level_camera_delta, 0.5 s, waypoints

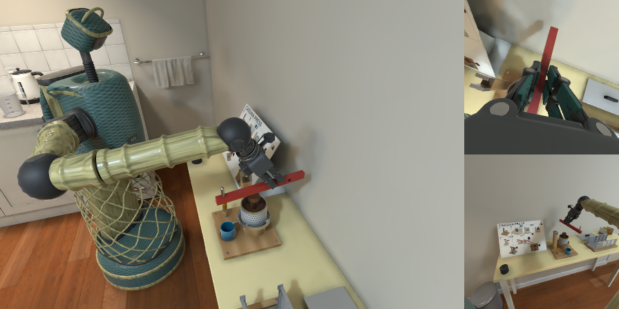R 105 500 649, 50 82 28, 37 9 -92, 15. Camera 767, -2 53 85, 100 4 0

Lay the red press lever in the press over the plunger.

R467500525497432498485
